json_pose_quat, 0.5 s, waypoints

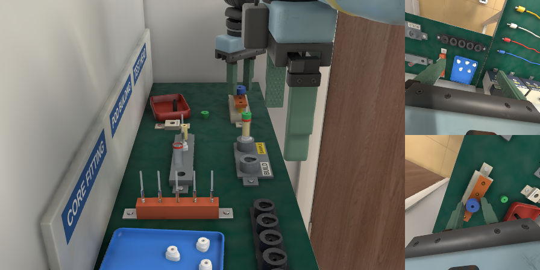R 465 -437 863, 0 0 -100, 78 62 0, 36. L 468 71 1022, 0 0 -100, 0 100 0, 110. Base. Camera 553 461 1206, 0 -89 -46, -100 1 -1
{"right": {"position": [0.465, -0.437, 0.863], "rotation": [0.000, -0.434, -0.901, -0.003], "gripper": 0.036}, "left": {"position": [0.468, 0.071, 1.022], "rotation": [0.000, 0.000, -1.000, 0.000], "gripper": 0.110}, "base": [0.000, 0.000, 0.000]}

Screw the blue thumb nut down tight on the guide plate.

{"right": {"rotation": [0.001, 0.090, -0.996, -0.003]}}
